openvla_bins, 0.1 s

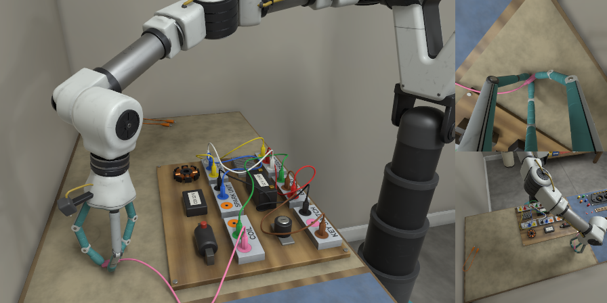R -221 206 643, -15 88 44, -47 -46 75, 14, tips 0 -11 200, 15 8 199, -11 7 200. Base. Camera 474, 0 -90 -44

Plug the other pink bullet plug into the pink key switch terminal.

128 124 126 128 128 128 0 128 128 128 128 128 128 128 128 128 128 128 128
